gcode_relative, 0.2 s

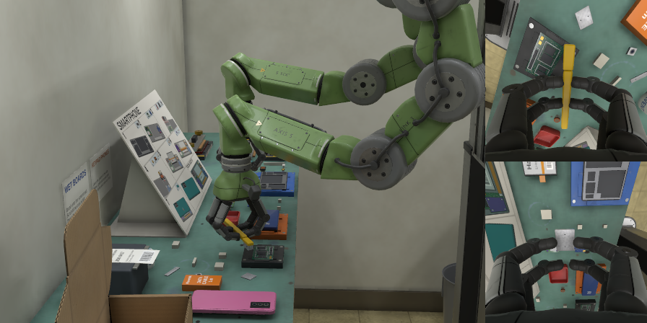R 439 -292 86, -1 1 -100, -100 0 1, 21, tips 18 -19 131, 18 18 131, -18 12 128, -18 -12 128. L 418 34 41, 0 -1 -100, 87 50 -1, 6, tips 18 12 129, 18 -10 129, -18 -11 128, -18 11 128. Base. Camera 286 1303 564, 9 -96 -27, -100 -9 -2

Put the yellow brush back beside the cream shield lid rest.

T1 G91 G1 X0.0 Y0.0 Z0.0 A0.0 B0.0 C0.0 S6.2
T2 G91 G1 X7.5 Y-4.1 Z5.0 A0.0 B0.0 C3.5 S0.0
